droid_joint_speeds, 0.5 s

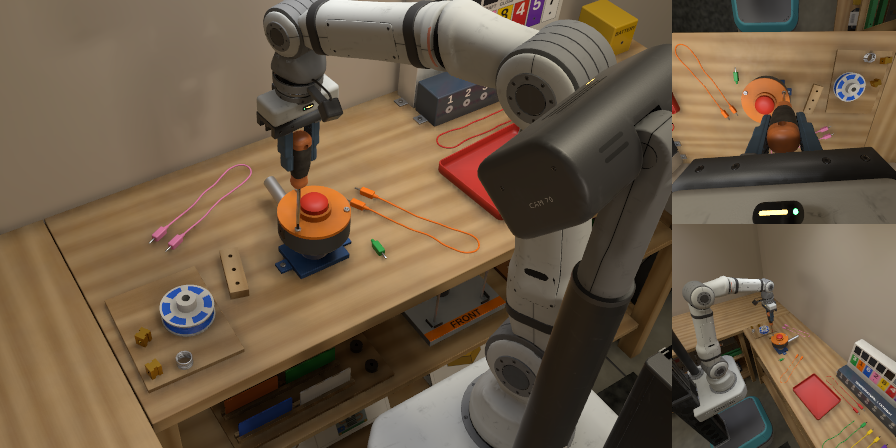R joints -17 5 105 0 70 12, 476 123 1121, 1 0 -100, -7 100 0, 31. Torso joints 469. Base. Camera -334 593 1920, 59 -39 -71, -53 -84 2

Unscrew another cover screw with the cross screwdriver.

[0.02, 0.01, -0.01, 0.01, 0.01, -2.21, 0.80, 0.000, 0.000, 0.000, 0.000]
